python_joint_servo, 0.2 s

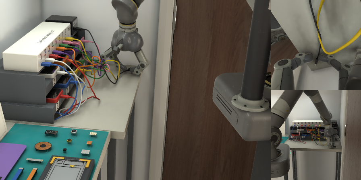R joints -41 37 3 99 -32 48 -8, 529 363 857, 20 -8 -98, 60 80 5, 14, tips 0 -20 158, 30 124 157, 0 17 160, -30 124 157. Torso joints 708. Base. Camera -944 608 1415, 90 -17 -39, -17 -99 4
arm.servo_j([-0.713, 0.640, 0.049, 1.727, -0.565, 0.832, -0.137])
arm.gripper.move(0.014)
arm.move_thumb(0.000, -0.020, 0.158)
arm.move_index(0.030, 0.124, 0.157)
arm.move_middle(0.000, 0.017, 0.160)
arm.move_ring(-0.030, 0.124, 0.157)
torso.move(0.708)
base.move(0.000, 0.000, 0.000)

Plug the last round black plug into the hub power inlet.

arm.move_thumb(0.000, -0.020, 0.159)
arm.move_index(0.030, 0.125, 0.157)
